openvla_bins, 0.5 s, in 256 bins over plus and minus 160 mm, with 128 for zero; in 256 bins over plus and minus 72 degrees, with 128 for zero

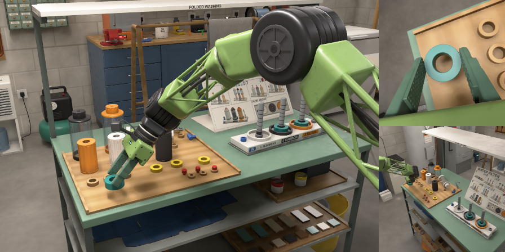R -210 146 1046, -60 79 8, -35 -35 87, 51. Base. Camera 592, 0 -93 -38

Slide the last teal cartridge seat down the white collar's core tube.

203 80 174 128 152 138 102 128 128 128
